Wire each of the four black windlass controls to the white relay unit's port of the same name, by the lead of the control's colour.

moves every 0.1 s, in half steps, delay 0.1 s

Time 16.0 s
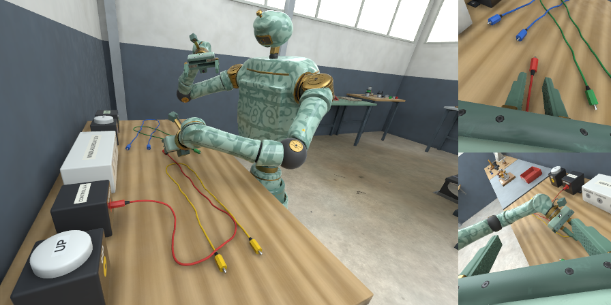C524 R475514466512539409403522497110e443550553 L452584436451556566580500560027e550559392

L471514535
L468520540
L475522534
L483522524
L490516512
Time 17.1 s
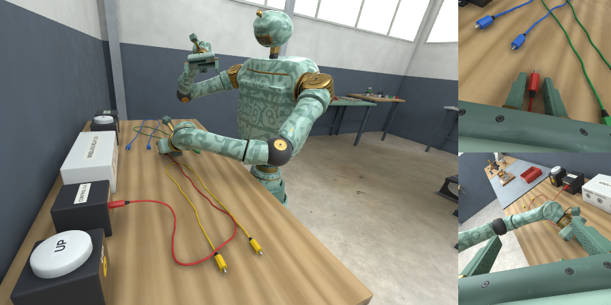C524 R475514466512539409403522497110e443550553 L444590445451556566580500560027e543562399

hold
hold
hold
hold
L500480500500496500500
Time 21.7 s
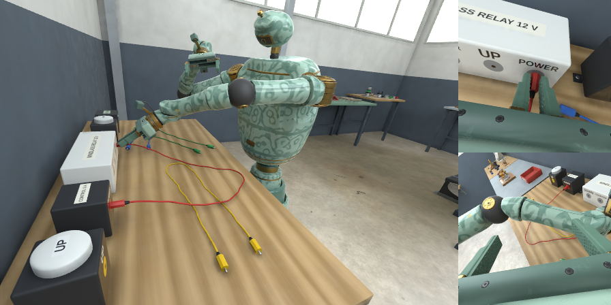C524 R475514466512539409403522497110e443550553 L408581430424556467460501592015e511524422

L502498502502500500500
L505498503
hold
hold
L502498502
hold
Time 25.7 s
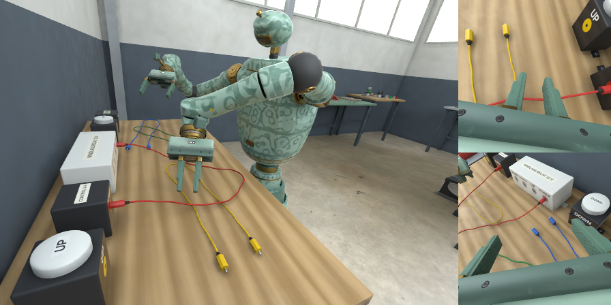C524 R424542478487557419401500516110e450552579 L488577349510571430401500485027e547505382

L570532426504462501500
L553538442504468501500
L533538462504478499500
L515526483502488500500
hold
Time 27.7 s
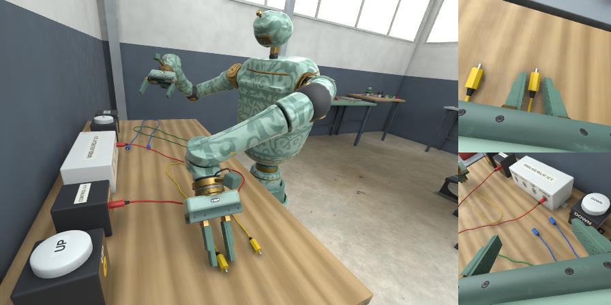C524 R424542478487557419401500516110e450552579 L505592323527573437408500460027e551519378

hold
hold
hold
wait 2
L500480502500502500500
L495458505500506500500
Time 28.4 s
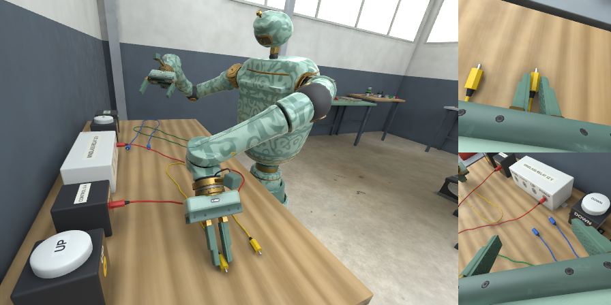C524 R424542478487557419401500516110e450552579 L504591323526573437408500462015e552518378

L482436522500516502500
L466430542500528500500
L450442562500536500500
L439464577500536500500
L434484584500536500500
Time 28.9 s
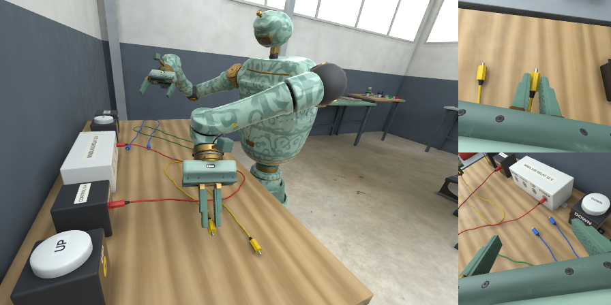C524 R424542478487557419401500516110e450552579 L494577335509573432401499486015e556507377

L433494586500538500500
L433498586500538500500e472488514
L433500586500538500500e469488517
L433500588502536500500
L433500588502536500500
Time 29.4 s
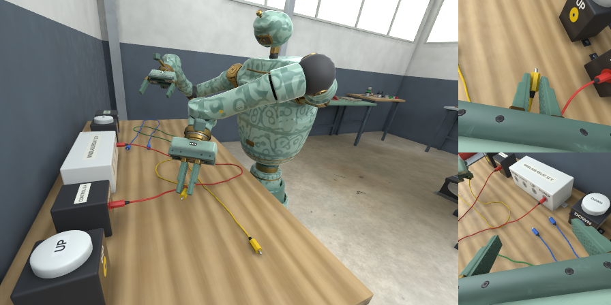C524 R424542478487557419401500516110e450551579 L475576361484573434403500523015e548504381

L433500588500538500500
L433500588500538500500
L433500590500538500500
L433500590500538502500
L433500590500538502500
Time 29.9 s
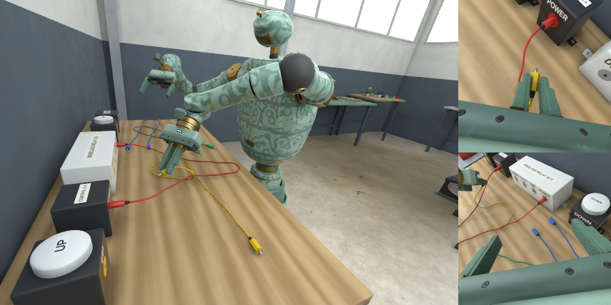C524 R424542478487557419401500516110e450551579 L459576382464573442415500552015e539505387

L435500590500538500500e460502531
L436498592500538500500
L434498592500536500500
L433502588500536500500
L430506583500538500500
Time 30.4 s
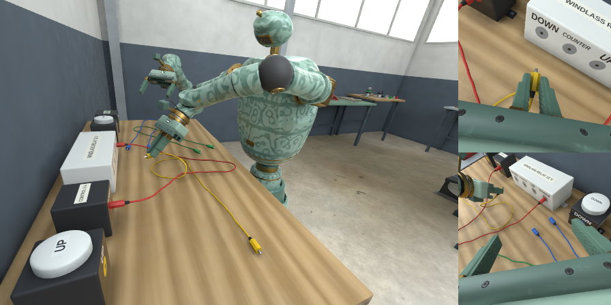C524 R424542478486557419401500516110e450551579 L441577407447573457437501578015e528507396

L421510572500538502500
L418516556502534502500
L433520529500524502500
L454518504500514502500
L476510493
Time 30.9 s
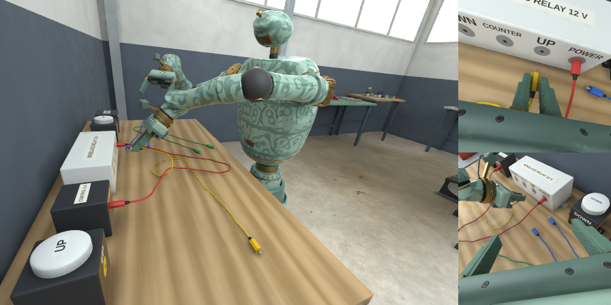C524 R424542478487557419401500516110e450551579 L423581419438573472459500591015e520516405

L492502493500502500500
hold
hold
hold
hold
L495498497
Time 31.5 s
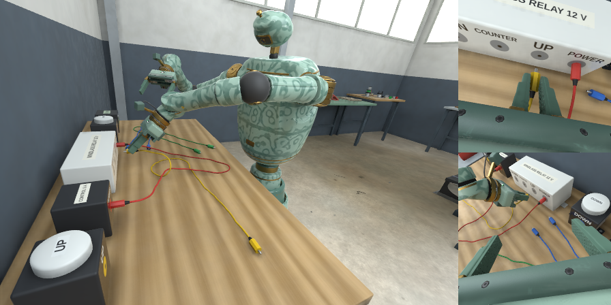C524 R424542478487557419401500516110e450551579 L422582418438573473460500592015e519517406

L487498495
L482500494500502502500
L484498493
L484498493
L482498494
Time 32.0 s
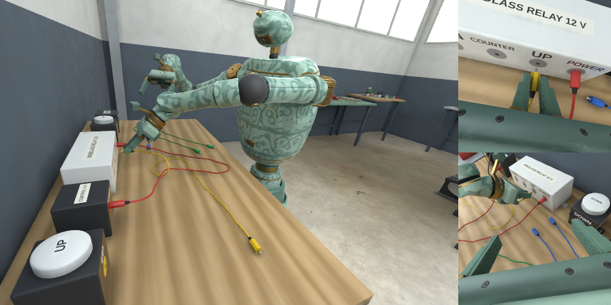C524 R424542478487557419401500516110e450551579 L417582416437573474461499592015e518519408

L482498492498500502500
L482498492497500503500
L479496490497500505500
L477496489495502507500
L479496488
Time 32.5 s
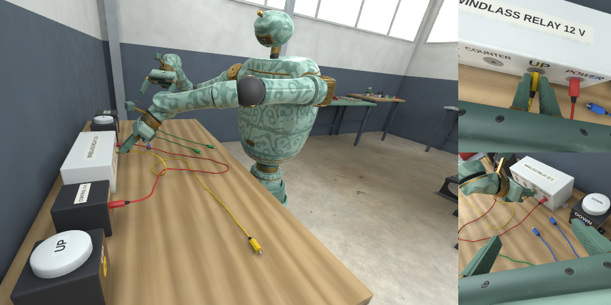C524 R425542478486557419401500516110e450551579 L414582415436572473461500592015e516521411

L486496491497500505500
L493496495498498502500
L500496498500498502500
L504498499502500500500
L506498501
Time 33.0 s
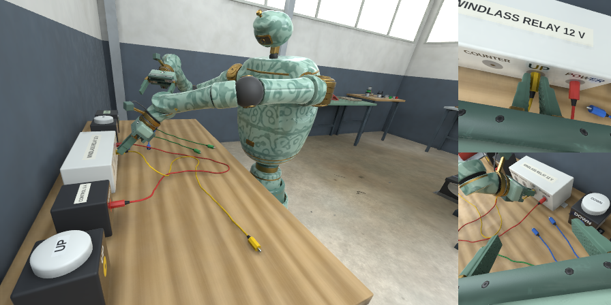C524 R424542478487557419401500516110e450551579 L414582415437573473461500592015e516521411

hold
hold
L502498502500500500500
hold
hold
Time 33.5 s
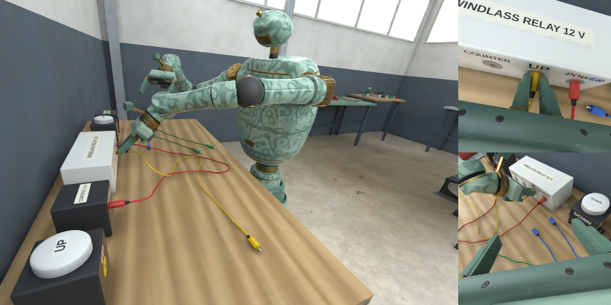C524 R424542478487557419401500516110e450551579 L414582415436572474461500592015e516521411

hold
L502498500
hold
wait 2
L502498502500500500512
hold
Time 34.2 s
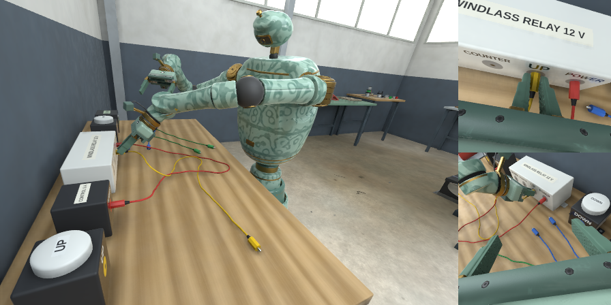C524 R424542478487557419401500516110e450551579 L414582415436573474461500592027e516521411

hold
hold
hold
L509488502500498500500
L521468504500496500500
L542454495500486500500
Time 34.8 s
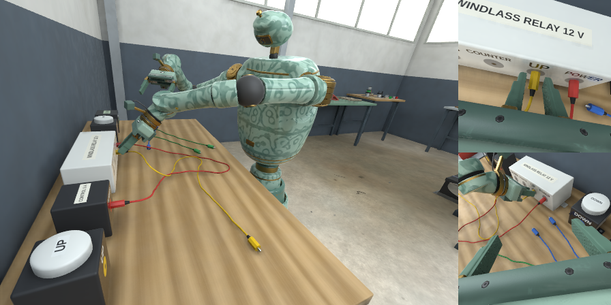C524 R424542478487557419401500516110e450551579 L416579416437573473460500592027e517518409

L566450482502474500500
L580460464502464498500
L586476451500460498500
L586492443500460500500
L585500439500460500500
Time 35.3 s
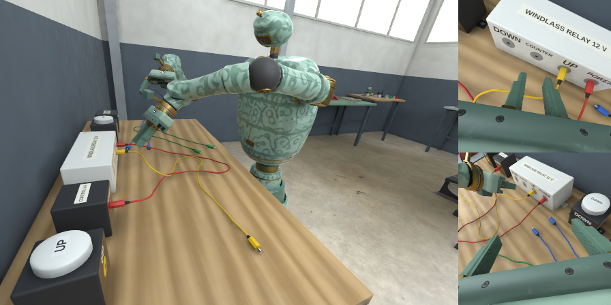C524 R424542478487557419401500516110e450552579 L438571404449573454432499573027e526506399

L585504437502458498500
L585506439502458498500
L585508439500460498500e532478477
L587508438500460498500e534480476
L587506438500458500500
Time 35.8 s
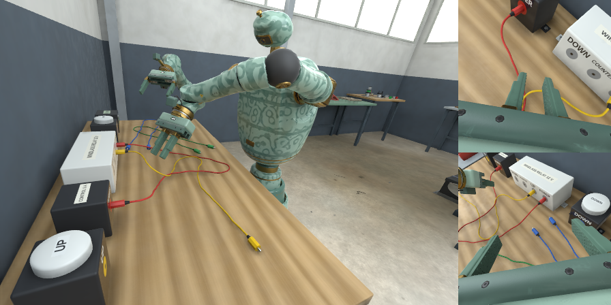C524 R424542478487557419401500516110e450552579 L460572387470573439410499544027e535501391

L587508438500458500500
L585508439500458498500
L587508440500458498500
L588508442500460500500
L588506442502460500500
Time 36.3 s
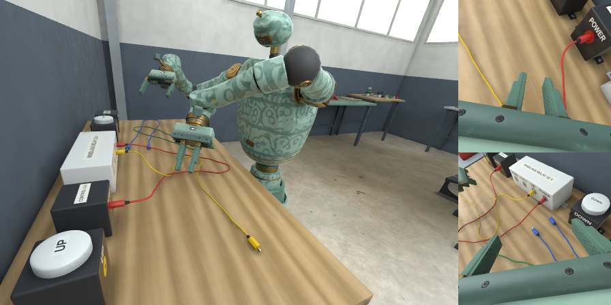C524 R424542478487557419401500516110e450552579 L483574371493573432400499509027e545500384

L586506443502460498500
L586506443500460498500
L586510443500460500500
L584514445500460500500
L580522446500460500500
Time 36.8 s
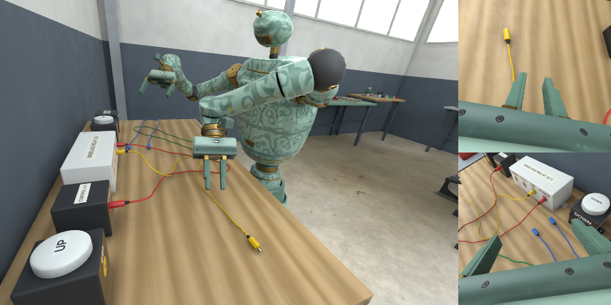C524 R424542478487557419401500516110e450552579 L503577357516574434403500476027e557502378

L575530447500460500500
L560536456500464498500
L537538472500474498500
L515526486500486500500
L505510497
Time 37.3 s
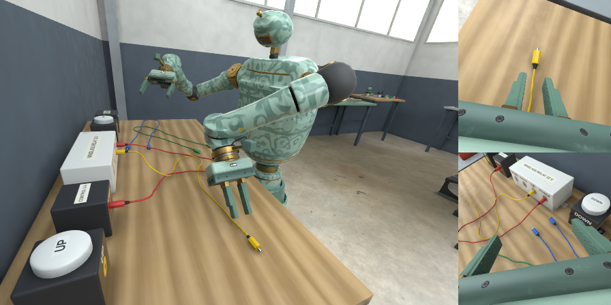C524 R424542478487557419401500516110e450552579 L516585347534574441413500451027e560508376

hold
hold
L502500498
L507502486
L515506474
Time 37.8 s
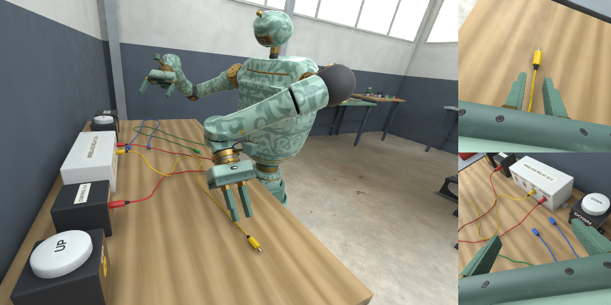C524 R424542478487557419401500516110e450552579 L516586346534574441413500451027e561509375

L523514462
L527520453498500498500
L522522460
L515520474
L507512486
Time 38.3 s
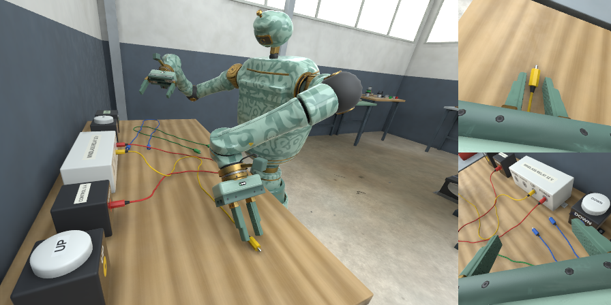C524 R424542478487557419401500516110e450552579 L521591336534573441413500450027e565512374

L505508493
hold
hold
L500498502500500500474
hold
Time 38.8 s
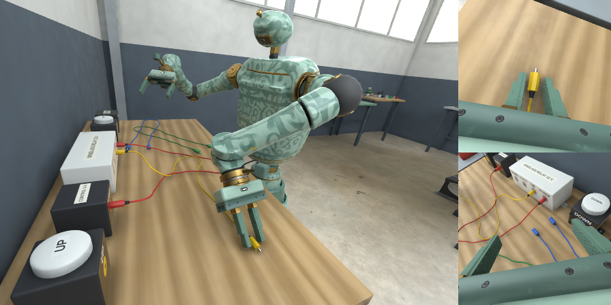C524 R424542478487557419401500516110e450552579 L522592335534573441413500450015e565513374

hold
hold
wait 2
L500482500e502484502
L496464499500504502500e506474501
L481452496500516500500
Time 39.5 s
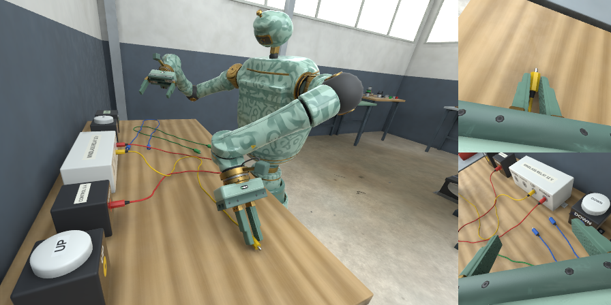C524 R424542478487557419401500516110e450551579 L521588335533573440413500451015e565510374

L466450495500528500500
L451452492500534500500
L443460490500536500500
L436468489498536500500
L432474490498536500500
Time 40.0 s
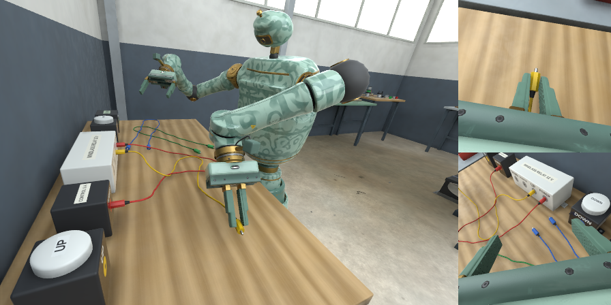C524 R424542478487557419401500516110e450551579 L508577333514573433402500479015e566505375

L432478490500534500500
L432480490500534500500
L430482490498536502500
L431484492498536502500
L431484492500536500500
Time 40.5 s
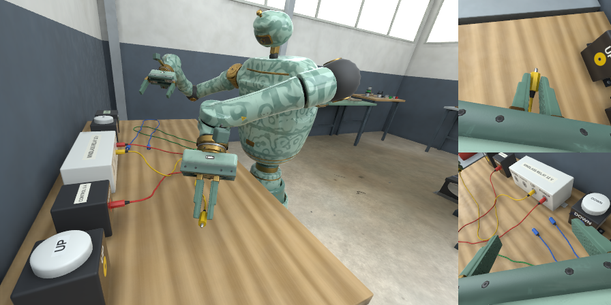C524 R424542478487557419401500516110e450551579 L489573331492573432401500511015e561506376

L435484493500534500500
L450488494500526502500
L467492497500518502500
L483494497
hold
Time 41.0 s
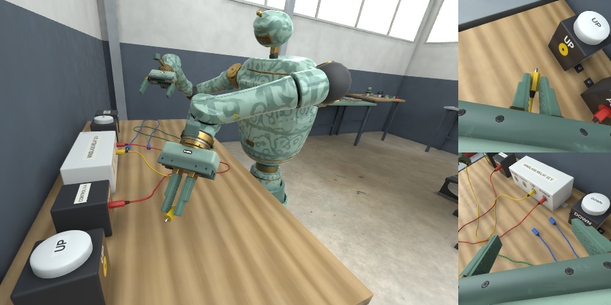C524 R424542478487557419401500516110e450551579 L477570330478573435405500531015e558508377

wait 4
L502500502
hold
L502500500
hold
hold
B500501500
B502509500
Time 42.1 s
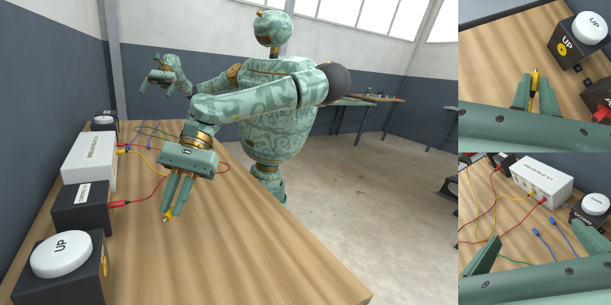C524 R424542478487557419401500516110e450551579 L478570329479573435405500531015e558508376

B505524500
B507539499
B508547499
L505502497500502500500 B508546500
B507536500
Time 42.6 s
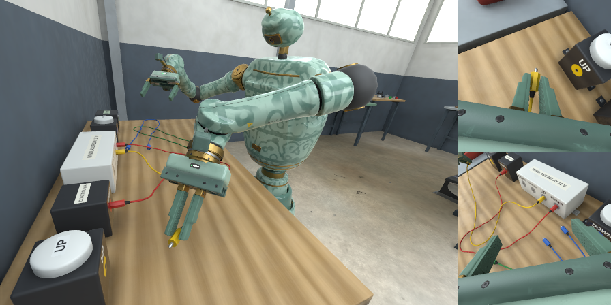C524 R433542460486557419401500516110e459551562 L486571311478573435405500532015e566508359

B504520500
hold
hold
hold
hold
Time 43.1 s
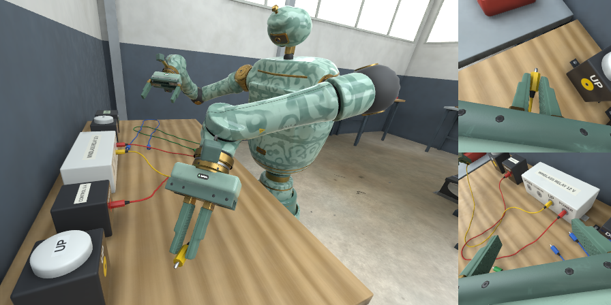C524 R435542456486557419401500516110e461551557 L488570308478573435405500532015e568508354

L502500498
hold
hold
hold
hold
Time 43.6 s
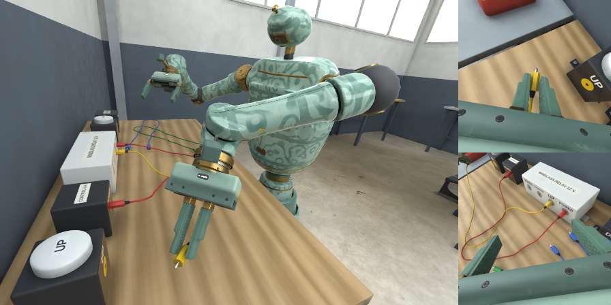C524 R435542456486557419401500516110e461551557 L488570307478573435405500532015e568508354

L495502505500508500500
L490504510500516500500
L483510514500526500500
L475514518500534500500
L472514520500540500500
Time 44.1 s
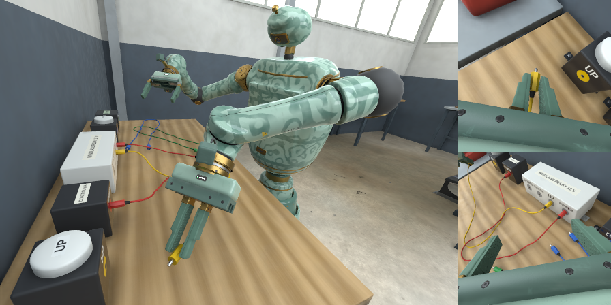C524 R435542456486557419401500516110e461551557 L484572310467573440412500548015e570509353

L471514518500540500500
L471514517500540502500
L470516513498540502500
L470516511498540500500
L469516509500540500500
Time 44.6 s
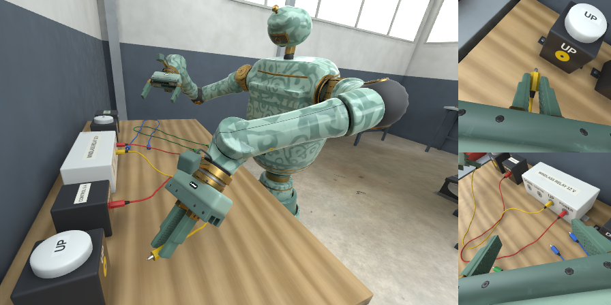C524 R435542456486557419401500516110e461551557 L475577314446573458439500579015e573514352

L468514505500540500500
L471514500500536500500
L473514498500528500500
L474512495500518500500
L485508497
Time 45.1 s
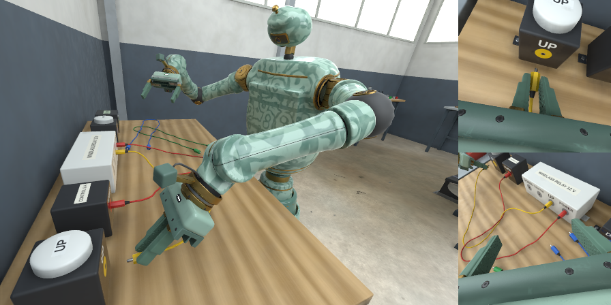C524 R435542456486557419401500516110e461551557 L468581314437573473460500591015e568520353

hold
hold
L502498500
hold
hold
L492500502
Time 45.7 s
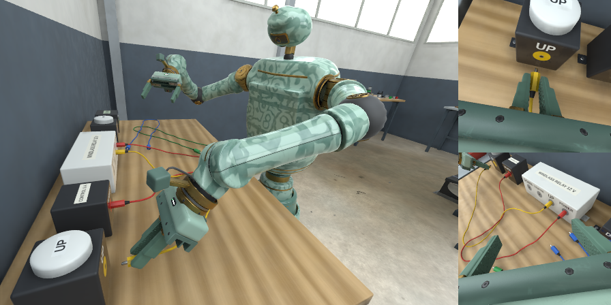C524 R435542456486557419401500516110e461551557 L467581314437573473460500592015e567521354

L484500501498502502500
L481500498
L481500496
L482498494
L482496494
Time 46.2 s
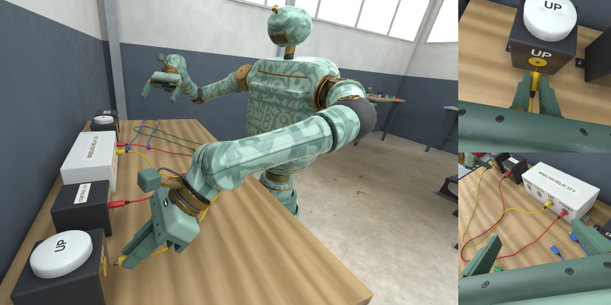C524 R435542456486557419401500516110e461551557 L462582313436572473461500592015e562523356

L482496492
L480498494498502502500
L478498492497502505500
L476496493495500507500
L478496492495500507500
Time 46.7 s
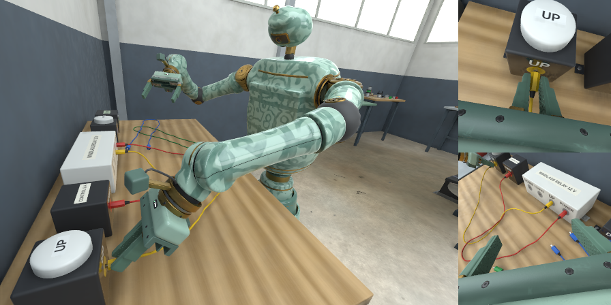C524 R435542456486557419401500516110e461551557 L460581312436572473461500592015e557525359

L482496494
L494496499498500502500
L500498500500500500500
L503498503
L503498503500500500500
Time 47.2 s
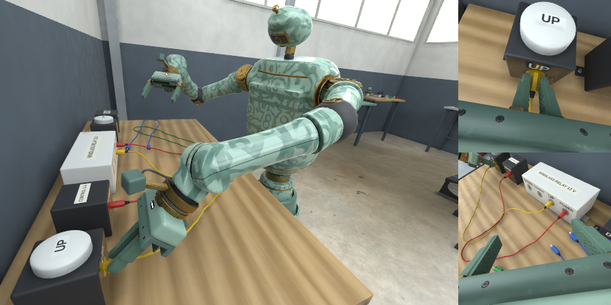C524 R435542456486557419401500517110e461551557 L459581312436572473461500592015e558525358

L503498505
hold
hold
L502498502500500500500
hold
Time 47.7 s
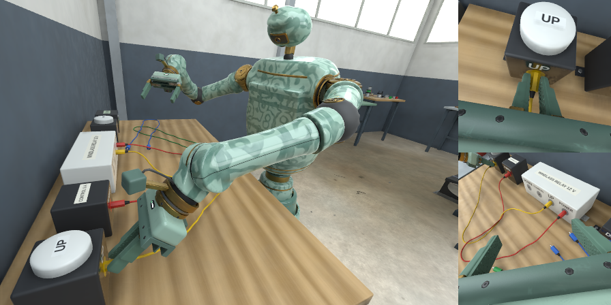C524 R435542456486557419401500516110e461551557 L459582312436572472461500592015e558525358

hold
hold
L502498502
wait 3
L502498502500500500512
hold
R502498502500500500460
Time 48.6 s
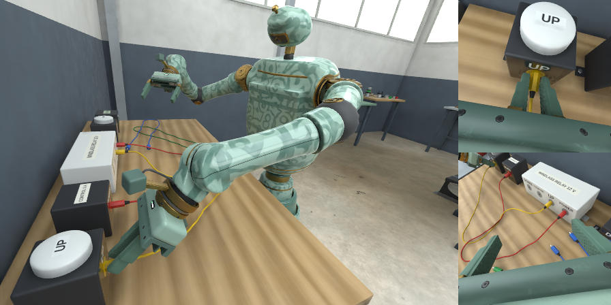C524 R435542456486557419401500516110e461551557 L459581312436572472461500592027e558525358

R497510503500496500460 L509488502
R491530506500490500460 L518470508502502500500
R483558514500480500460 L537448512500504500500
R476584520500472500462 L559434518499506504500
R470598523500468500500 L576430522499508506500
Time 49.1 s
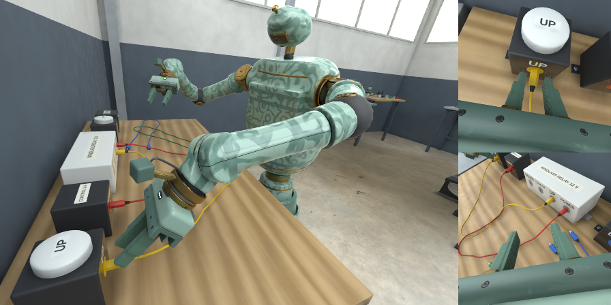C524 R432551458495557418400500506026e464555560 L465574313435571473462501593027e570517353

R469602525500466500500 L589436522499508506500
R469602525500464502500e503518485 L594444521497510507500
R469602525500466502500e494514473 L597450522497510507500
R474588522502470502500e489508470 L599454522499510506500
R479564517502478502500 L600456519500510508500
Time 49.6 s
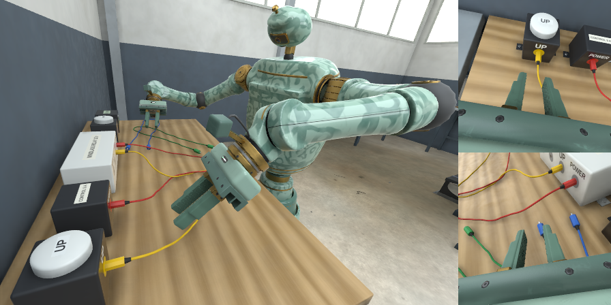C524 R423578464521557421403500475026e464559555 L489558319429566477469500595027e601511349

R488536511500488502500 L600458519500510508500
R497514505 L600456519499510506500
L601456521497510507500
L601456521498510509500
R500498500 L588464518499510506500
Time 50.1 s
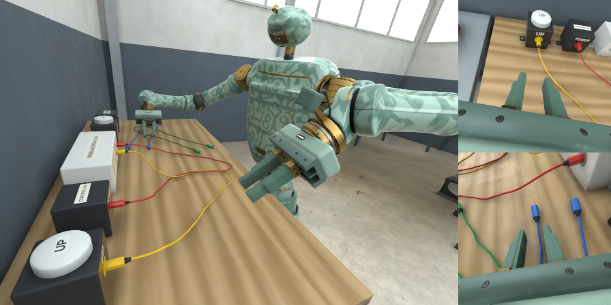C524 R421585466527558423406500467026e463559553 L518546324422560482478500598027e630517357

L564472513501508504500
L536484507
L515492503
hold
hold
